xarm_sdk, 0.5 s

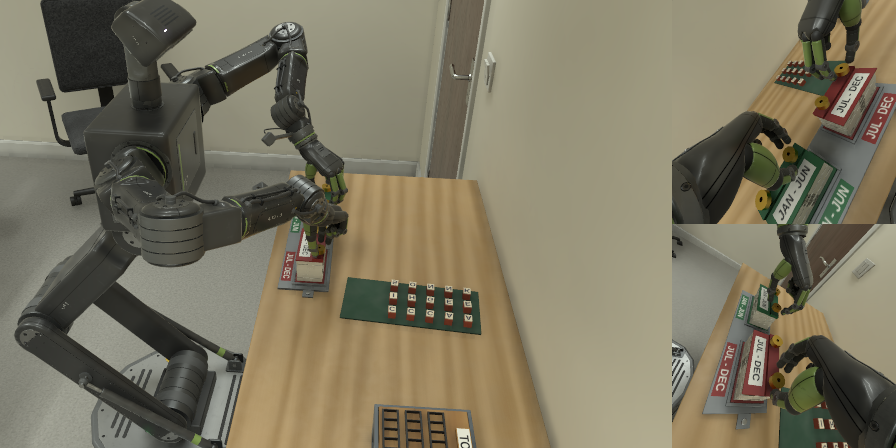R 404 -133 98, 2 7 -100, 36 93 7, 33, tips 15 23 124, 24 70 126, 7 71 125, -10 40 66, -21 39 60. L 401 58 98, 6 -4 -100, -86 50 -7, 33, tips 14 -23 124, 24 -70 125, 7 -71 125, -10 -40 66, -22 -39 60. Base. Camera 469 -1238 880, -2 84 -55, 100 5 3
right.set_servo_cartesian([403.8, -132.9, 98.0, 175.8, -0.4, 158.9])
right.set_gripper_position(291)
right.move_thumb(14.8, 22.7, 124.1)
right.move_index(23.8, 70.4, 125.6)
right.move_middle(6.5, 70.7, 125.4)
right.move_ring(-9.8, 40.1, 66.3)
right.move_little(-21.1, 38.7, 59.7)
left.set_servo_cartesian([400.6, 57.8, 97.6, -175.9, -0.3, -119.9])
left.set_gripper_position(291)
left.move_thumb(14.5, -22.7, 124.3)
left.move_index(23.9, -70.5, 124.8)
left.move_middle(6.5, -70.7, 125.1)
left.move_ring(-10.1, -40.5, 66.2)
left.move_little(-21.6, -38.8, 59.8)
base.move(0.0, 0.0, 0.0)

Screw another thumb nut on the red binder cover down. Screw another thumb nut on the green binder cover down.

right.set_servo_cartesian([402.2, -131.8, 96.7, 175.5, -0.6, 212.6])
right.set_gripper_position(290)
right.move_thumb(14.8, 22.1, 124.2)
right.move_index(23.8, 70.3, 125.6)
right.move_middle(6.6, 70.6, 125.4)
right.move_ring(-9.9, 40.0, 65.9)
right.move_little(-20.8, 38.6, 59.8)
left.set_servo_cartesian([402.1, 56.4, 97.4, -175.7, 0.0, -66.3])
left.set_gripper_position(293)
left.move_thumb(14.5, -22.2, 124.4)
left.move_middle(6.5, -70.4, 125.2)
left.move_ring(-10.1, -40.7, 65.9)
left.move_little(-21.4, -38.7, 59.9)
